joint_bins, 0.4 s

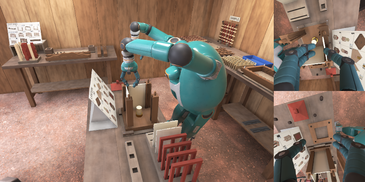R joints 89 90 -46 124 113 -102 -111, 357 -280 291, 0 1 -100, -99 15 0, 73, tips 0 -46 146, 12 45 146, -12 45 146. L joints 127 60 -95 97 -60 85 45, 465 128 286, -5 -2 -100, 97 -24 -4, 21, tips 0 20 145, 12 -18 146, -12 -18 146. Torso joints 456. Base. Camera 599 964 766, -17 -83 -53, -98 20 -1

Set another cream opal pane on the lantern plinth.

128 128 128 128 128 128 128 149 128 128 128 128 128 128 128 128 128 125 169 138 160 123 141 67 43 128 128 128 128 128 128 128 128 128 128 128 128 128
